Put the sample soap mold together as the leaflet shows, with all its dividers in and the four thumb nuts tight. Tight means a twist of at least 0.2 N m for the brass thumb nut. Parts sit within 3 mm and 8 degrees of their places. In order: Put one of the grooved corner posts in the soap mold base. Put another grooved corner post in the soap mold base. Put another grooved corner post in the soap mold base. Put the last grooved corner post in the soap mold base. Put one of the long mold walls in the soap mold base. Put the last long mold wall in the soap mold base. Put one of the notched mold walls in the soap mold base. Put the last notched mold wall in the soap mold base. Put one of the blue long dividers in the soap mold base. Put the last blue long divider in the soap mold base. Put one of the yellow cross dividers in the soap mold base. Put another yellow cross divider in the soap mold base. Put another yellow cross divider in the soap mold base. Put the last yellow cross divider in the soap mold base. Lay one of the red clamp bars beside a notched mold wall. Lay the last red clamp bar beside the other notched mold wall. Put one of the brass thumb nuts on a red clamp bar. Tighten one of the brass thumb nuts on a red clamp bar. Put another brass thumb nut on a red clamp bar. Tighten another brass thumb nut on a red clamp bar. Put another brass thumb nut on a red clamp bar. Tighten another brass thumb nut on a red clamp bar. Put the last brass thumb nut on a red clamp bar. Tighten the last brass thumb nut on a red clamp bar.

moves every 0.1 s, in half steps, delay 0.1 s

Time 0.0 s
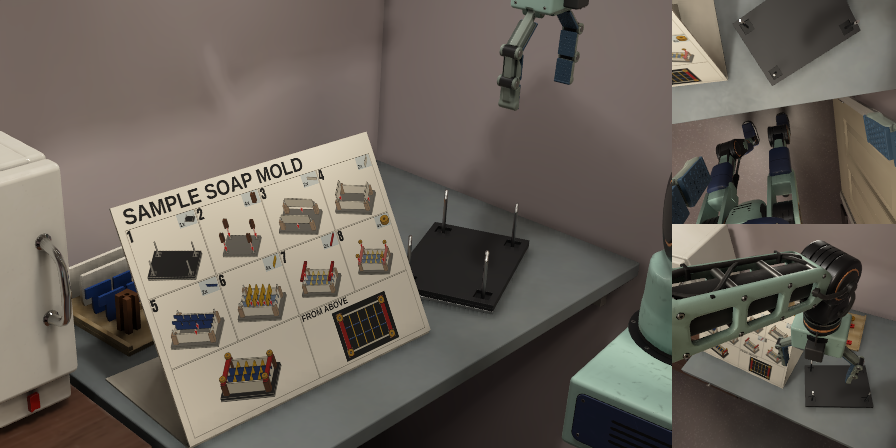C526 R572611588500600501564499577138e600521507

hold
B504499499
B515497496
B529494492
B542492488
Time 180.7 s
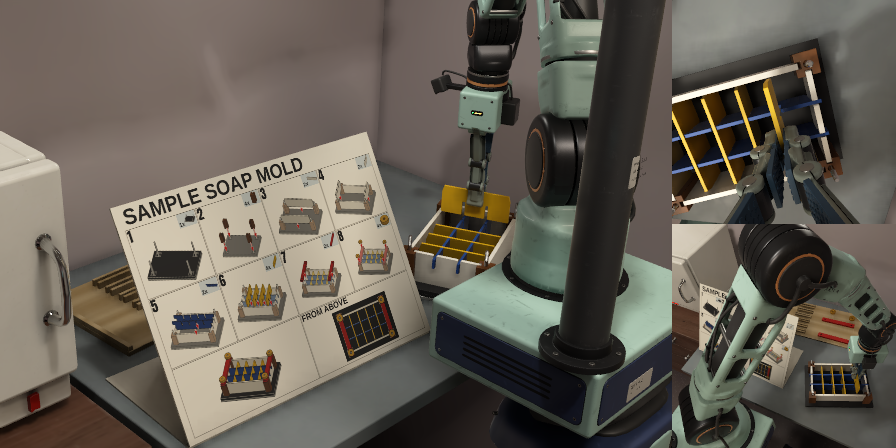C526 R562669635501600501538499592003e568534574

R500502500
R500506500
R500510500
R500512500
R500510500
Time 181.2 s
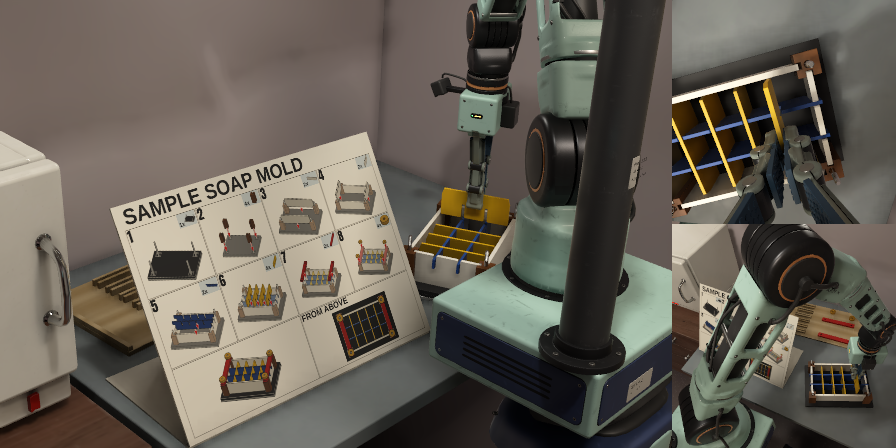C526 R562670635501600501538499592003e568535575

R500510500
R500510500
R500512500
R500512500
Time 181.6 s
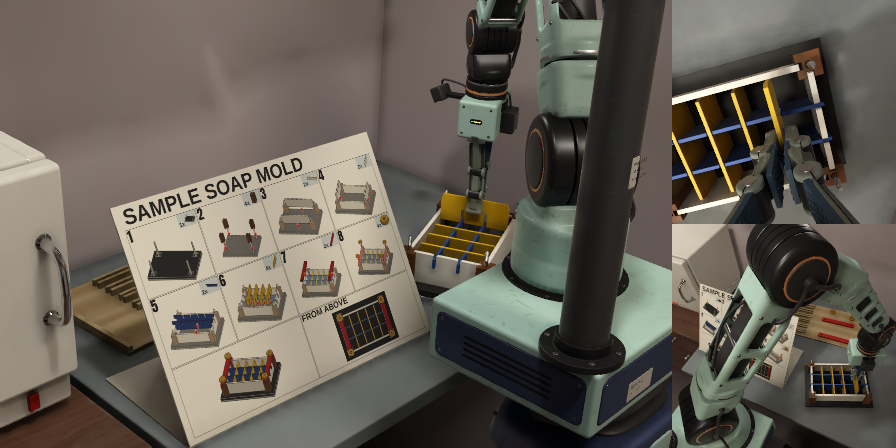C526 R562672635501600501538499592003e568536577

R500512500
R500510500
R501510498
R500510500
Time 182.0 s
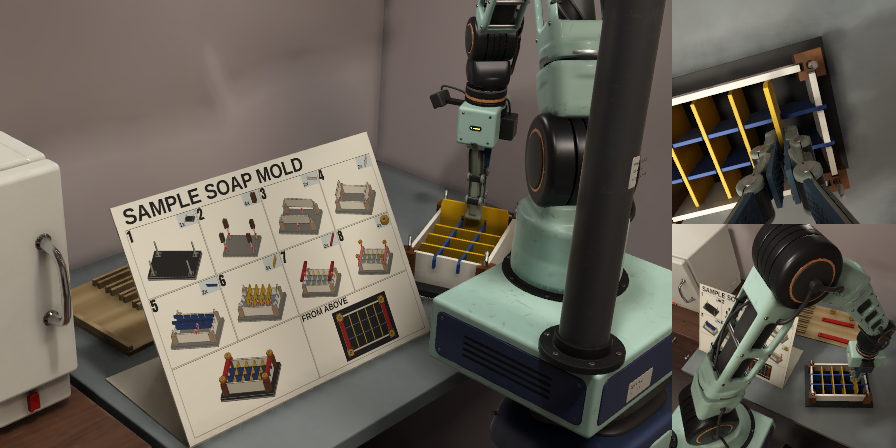C526 R562675635501600501538499592003e568537578

R500512500
R500512500
R500510500
R500510500
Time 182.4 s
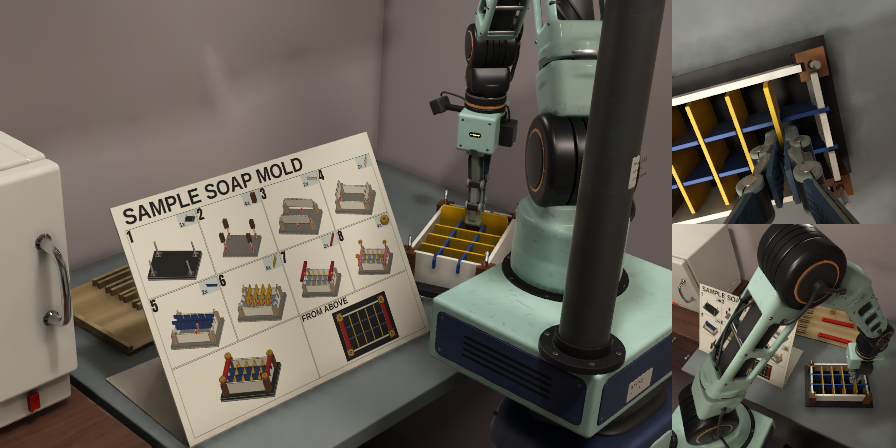C526 R562678635501600501538499592003e568538580

R500510500
R500512500
R500512500
R500510500
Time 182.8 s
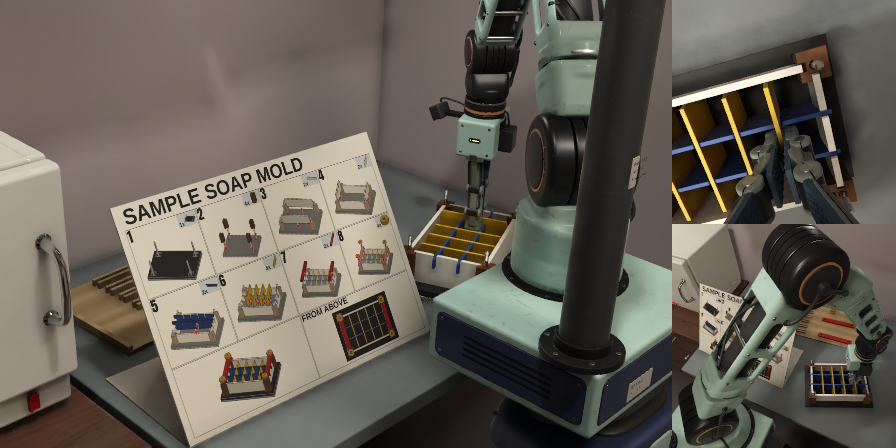C526 R562680635501600501538499592003e568539581

R500510500
R500510500
R500510500
hold
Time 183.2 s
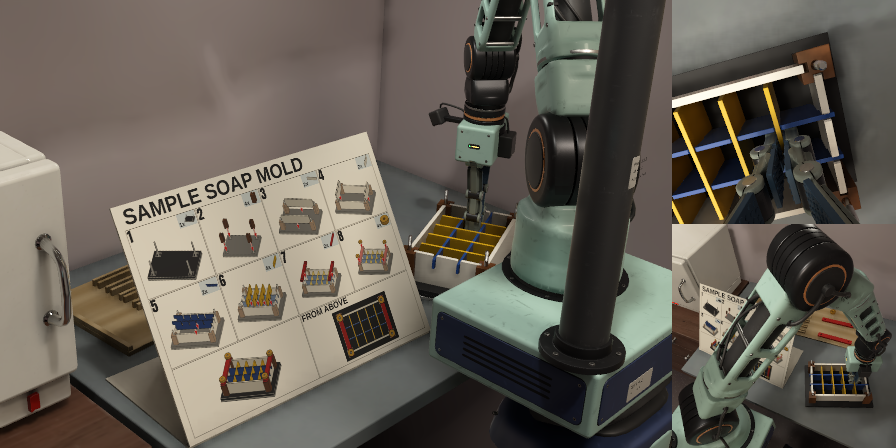C526 R562682635500600501538499592003e567541583

R500500500
hold
hold
hold
hold
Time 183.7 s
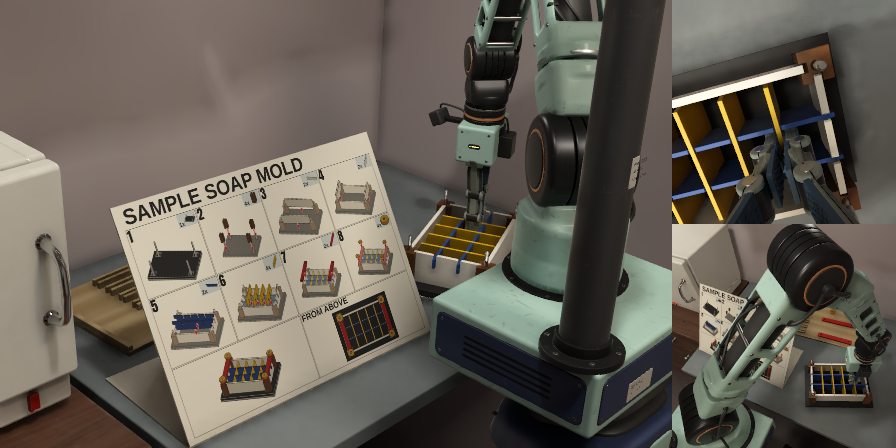C526 R562682635500600501538499592003e567541583

hold
R500500500500500500514
R500500500500498500508
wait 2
R500494500
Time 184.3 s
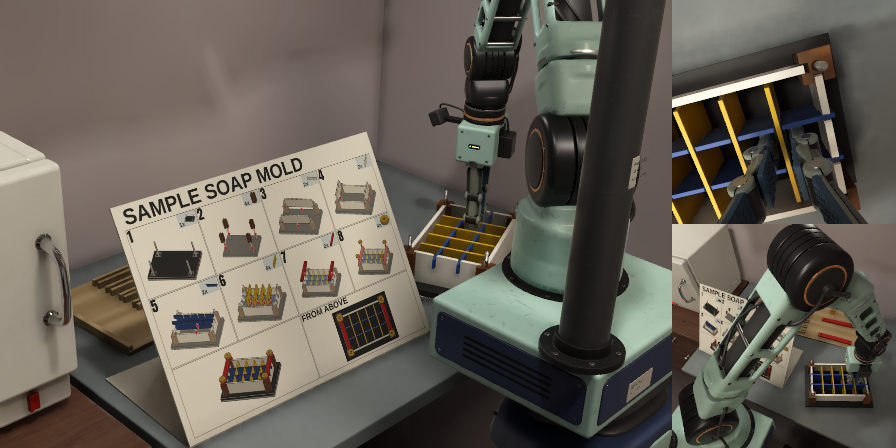C526 R562682635500600501538499593014e567541583

R500478500500502500500
R500458500
R500436500
R497430501500498500518
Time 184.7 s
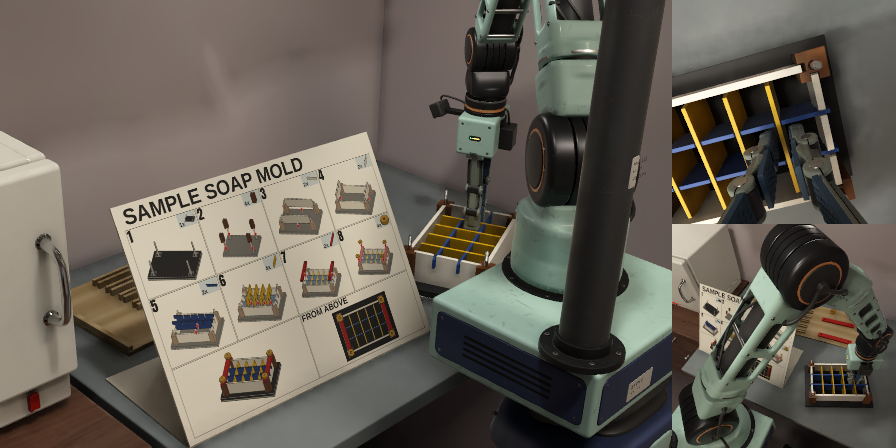C526 R562677635500600501538498592014e568538580

R494448504500496500500
R479472508498490499500
R451490519497476501500
R422498530499462502500
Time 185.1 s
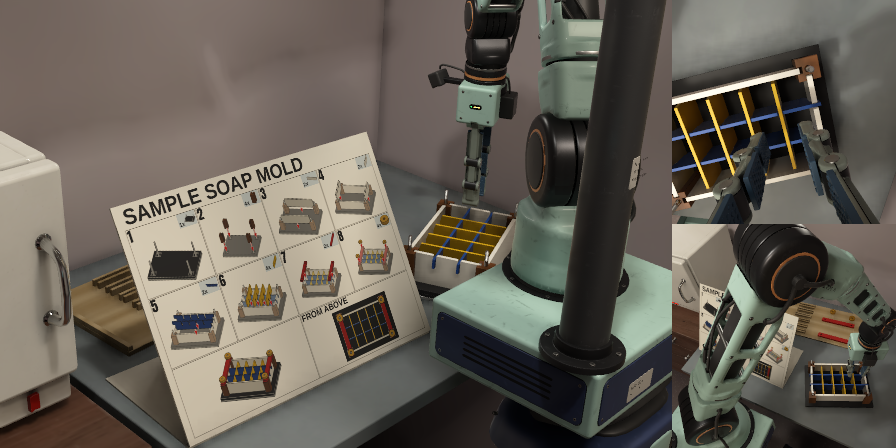C526 R560666635501600502535498594032e568533573

R402502536500452500500
R391502539500446500500
R386502541500444500500
R385500543500442500500
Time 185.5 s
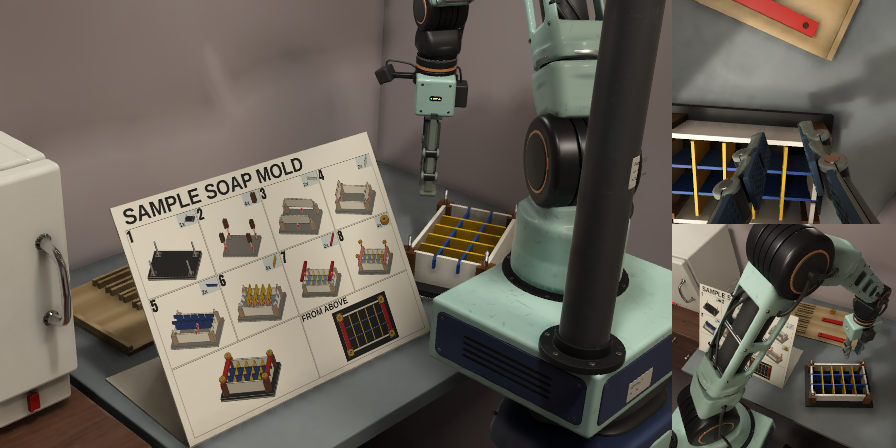C526 R540665643500600501501499600032e562538579

R386502541500442500500
R386512541501444503500
R385530543501444503500
R393552540502446501500
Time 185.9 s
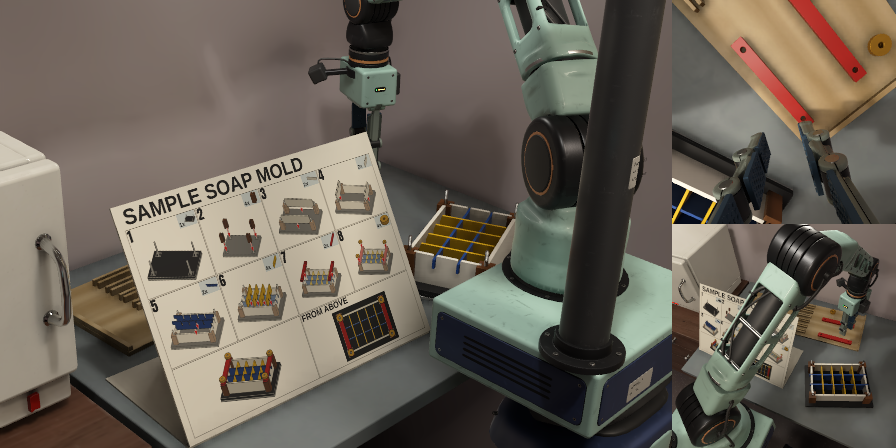C526 R514666652500600500458500591032e553549589

R402570536502452501500
R420572529502462501500
R451554519501476503500
R478532510503488504500
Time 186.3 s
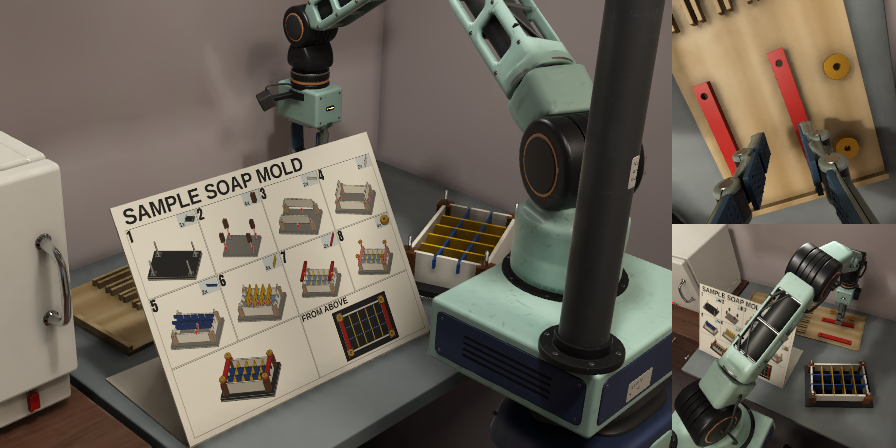C526 R493680659501600499428501570032e541569599

R494512504
R500504500502500501500
R502500501
hold
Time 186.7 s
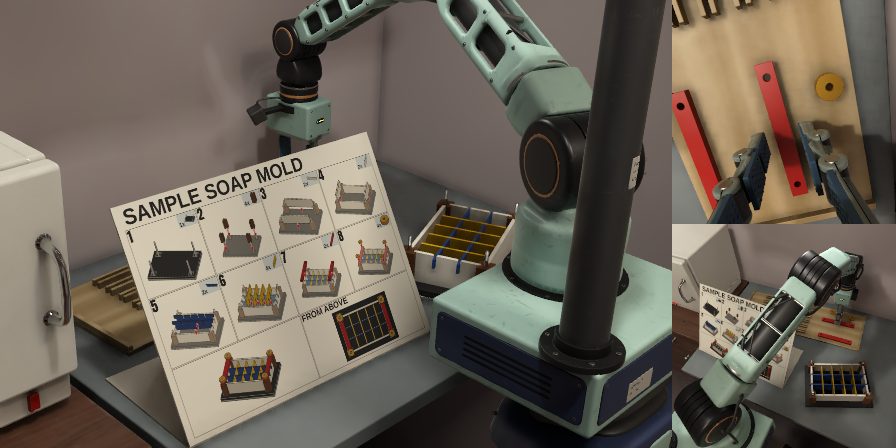C526 R490684660500600500424500565032e539573600

R502504501
R502514501
R502522501
R500524500
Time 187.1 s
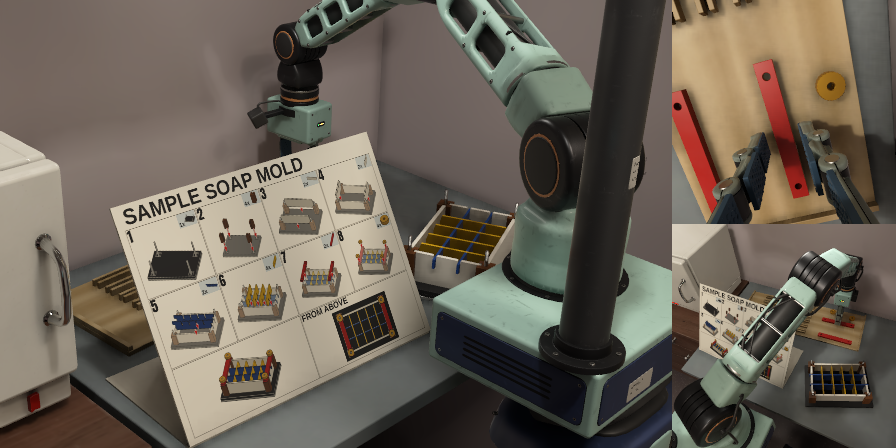C526 R490686660500600500424500566032e539573601

R501522498
hold
R500502500
hold
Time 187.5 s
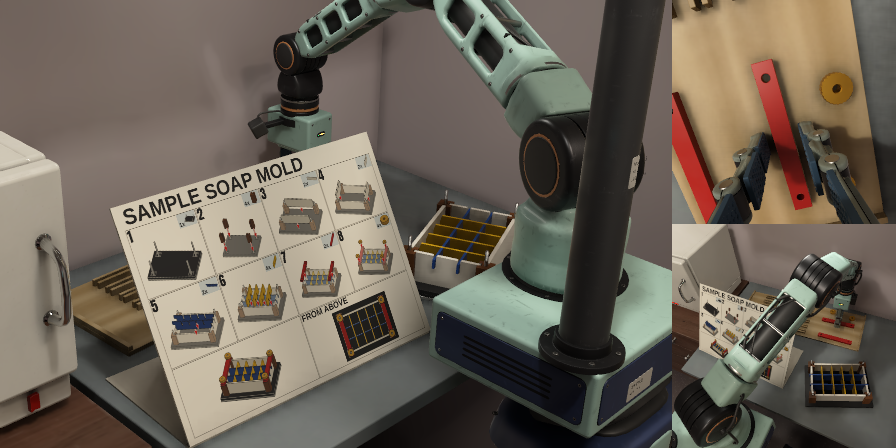C526 R490690660500600500425500566032e538576601

R500500500500500500477
hold
R500500500
hold
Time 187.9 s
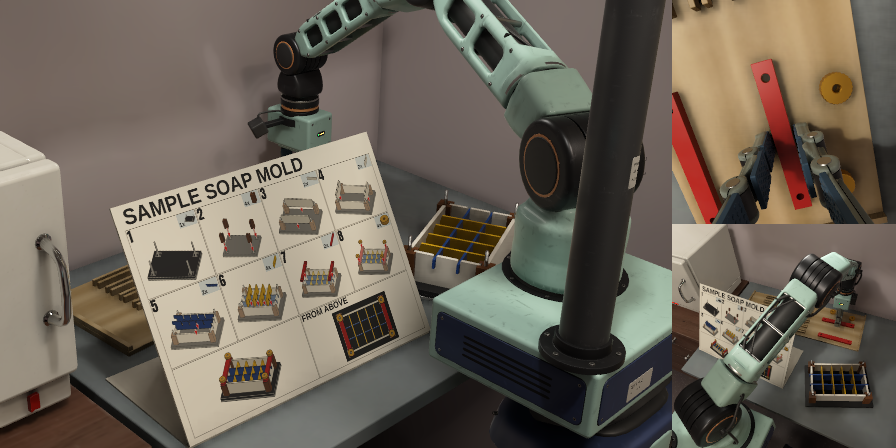C526 R490689660500600500425500566018e538576601

hold
hold
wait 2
R500482500
R502462501
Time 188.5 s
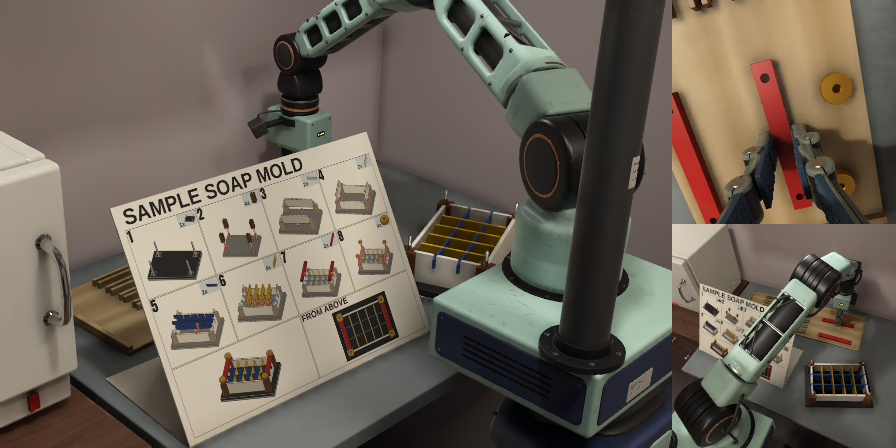C526 R490690660500600500425500566017e538576601

R512434497500506500500
R529414494498514499500
R561410487498528499500
R592422479498542499500
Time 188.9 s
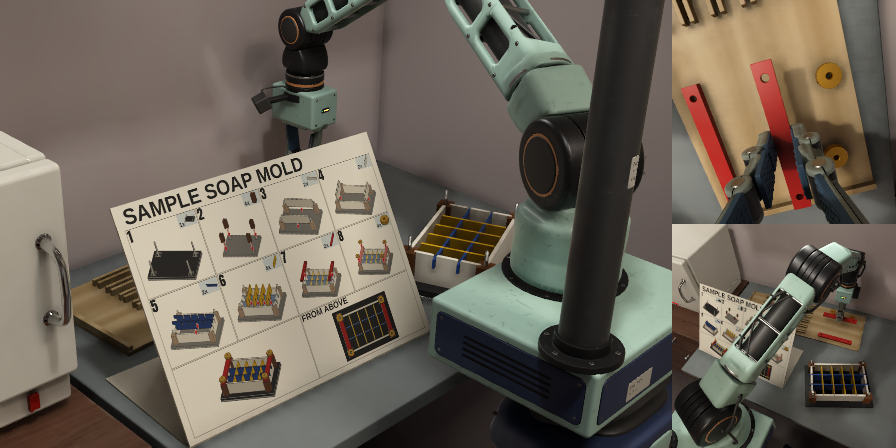C526 R493676660500600501428499569017e542566598

R612450473498552499500
R619476472498558499500
R624494472498560499500
R624498472498558499500
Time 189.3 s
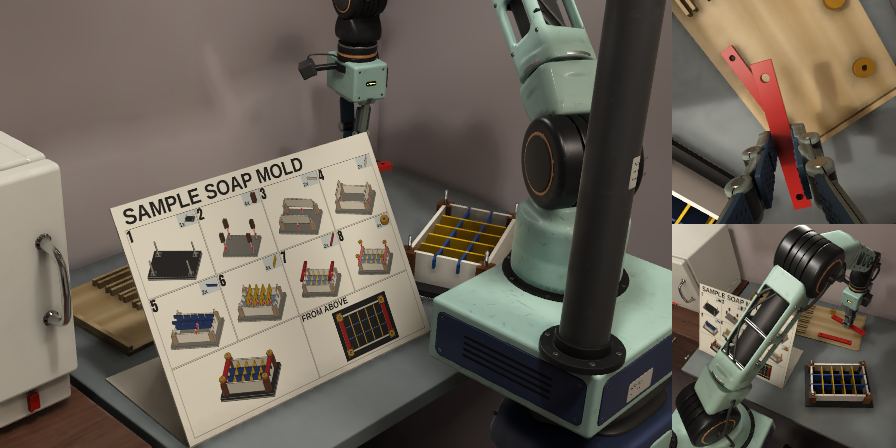C526 R516665655499600501458499591017e554549589

R624500472498558499500
R623500474498558499500
R621500473498558499500
R614500474498554499500
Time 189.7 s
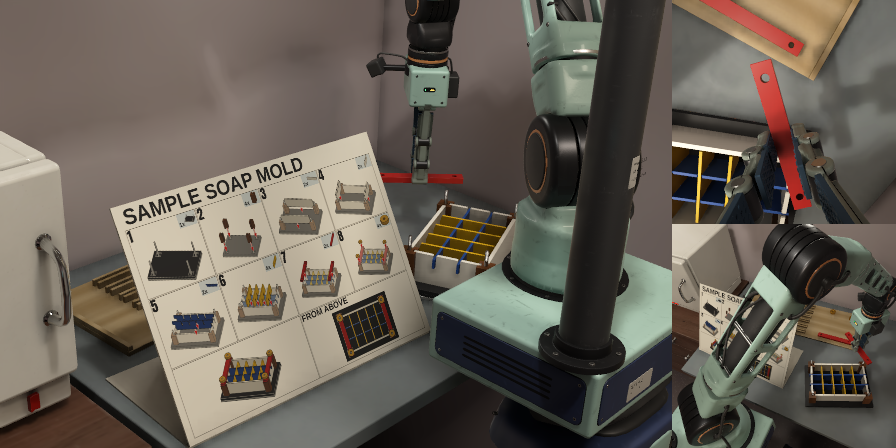C526 R543665649499600501502500600017e564541582

R594500478498544499500
R571502485499532497500
R539510492499518497500
R512516497
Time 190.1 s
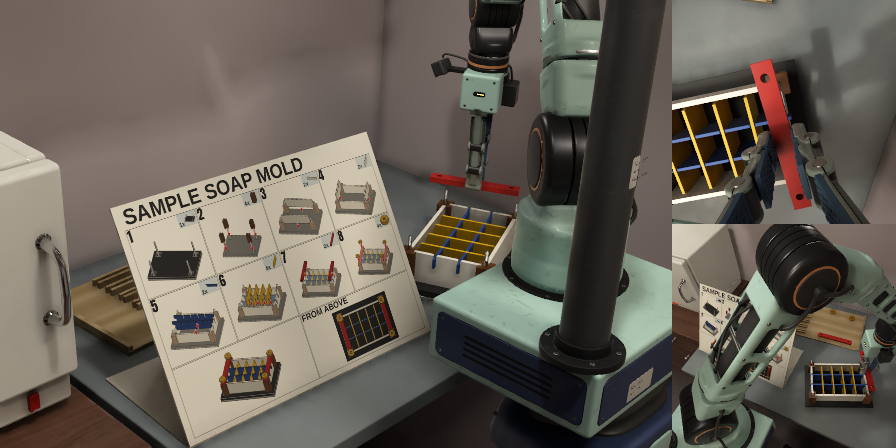C526 R565665644499600500536500593017e571537579

R501512498
R500504500
R500500500
hold
